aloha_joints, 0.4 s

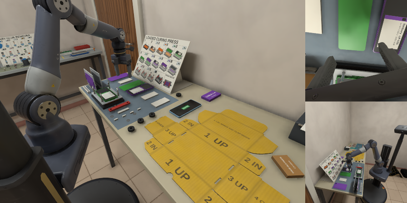R joints 35 36 76 0 69 0, 461 -279 98, -1 0 -100, -58 -82 0, 82. Torso joints 456. Base. Camera -473 -384 445, 86 -5 -51, -10 -99 -7
[0.608, 0.622, 1.328, -0.001, 1.197, 0.006, 0.74, 0.456, 0.000, 0.000, 0.000]

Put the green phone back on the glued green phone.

[0.625, 0.789, 1.180, -0.002, 1.167, 0.371, 0.74, 0.456, 0.000, 0.000, 0.000]
